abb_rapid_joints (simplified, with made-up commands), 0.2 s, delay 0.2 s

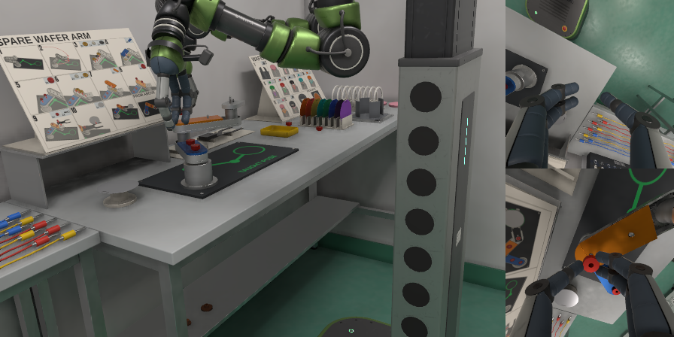R joints -42 23 79 -9 -63 -166, 531 165 180, 0 0 -100, -87 -49 0, 16, tips 0 -17 145, 12 17 146, -12 15 146. L joints 41 -14 131 -38 -100 -121, 262 461 229, 0 -1 -100, -37 93 -1, 31, tips 0 25 145, 12 -24 146, -12 -24 146. Torso joints 816. Base. Camera -381 1113 403, 55 -78 -30, -82 -56 -6
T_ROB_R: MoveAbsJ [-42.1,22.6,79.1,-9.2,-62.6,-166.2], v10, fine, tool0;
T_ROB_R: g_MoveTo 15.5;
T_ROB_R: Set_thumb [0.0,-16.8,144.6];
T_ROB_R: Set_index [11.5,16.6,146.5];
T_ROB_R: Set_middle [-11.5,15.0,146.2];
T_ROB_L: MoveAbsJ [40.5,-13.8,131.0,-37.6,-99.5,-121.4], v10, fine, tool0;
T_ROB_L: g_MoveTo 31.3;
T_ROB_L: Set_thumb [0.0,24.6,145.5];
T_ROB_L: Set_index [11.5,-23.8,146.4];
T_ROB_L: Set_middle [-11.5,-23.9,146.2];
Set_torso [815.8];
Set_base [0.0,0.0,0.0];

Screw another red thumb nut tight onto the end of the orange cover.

T_ROB_R: MoveAbsJ [-42.2,22.3,77.9,-10.8,-61.6,-163.7], v40, fine, tool0;
T_ROB_R: g_MoveTo 0.5;
T_ROB_R: Set_thumb [0.0,-8.6,141.7];
T_ROB_R: Set_index [11.5,8.4,143.9];
T_ROB_R: Set_middle [-11.5,8.4,144.1];
T_ROB_L: g_MoveTo 31.0;
T_ROB_L: Set_thumb [0.0,24.8,145.5];
T_ROB_L: Set_index [11.5,-24.2,146.3];
T_ROB_L: Set_middle [-11.5,-24.6,146.1];
Set_base [0.0,-0.1,0.0];
